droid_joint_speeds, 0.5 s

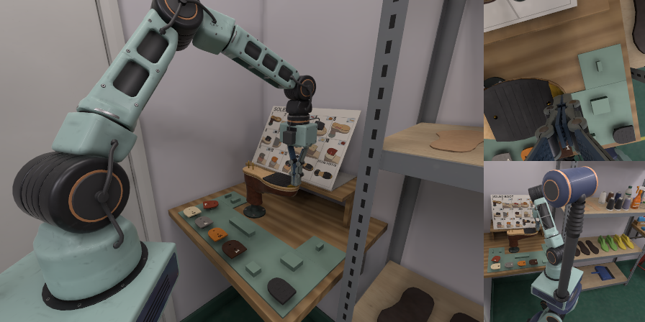R joints 20 38 -35 89 24 60 -16, 422 -375 998, 1 -1 -100, -71 -71 0, 0. Torso joints 376. Base. Camera -234 -275 1284, 94 11 -32, 10 -99 -4

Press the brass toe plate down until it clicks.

[-0.03, -0.08, -0.03, -0.01, -0.04, 0.07, 0.04, 1.00, 0.001, 0.000, 0.000, 0.000]
